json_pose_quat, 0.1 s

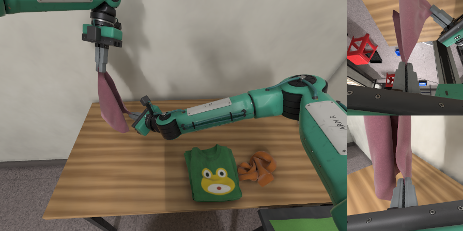R 611 137 948, 61 70 -37, 79 -58 21, 2. L 626 205 1155, -48 20 -86, -40 -92 2, 2. Base. Head -3 46. Camera 137 -4 1433, 69 -4 -72, -5 -100 0
{"right": {"position": [0.611, 0.137, 0.948], "rotation": [0.169, -0.711, -0.426, -0.533], "gripper": 0.002}, "left": {"position": [0.626, 0.205, 1.155], "rotation": [0.048, -0.942, 0.201, 0.263], "gripper": 0.002}, "base": [0.000, 0.000, 0.000], "head": [-0.052, 0.800]}

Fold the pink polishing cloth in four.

{"right": {"position": [0.606, 0.122, 0.955], "rotation": [0.188, -0.731, -0.434, -0.491]}, "left": {"position": [0.618, 0.207, 1.152], "rotation": [0.054, -0.937, 0.248, 0.239], "gripper": 0.003}, "head": [-0.053, 0.800]}
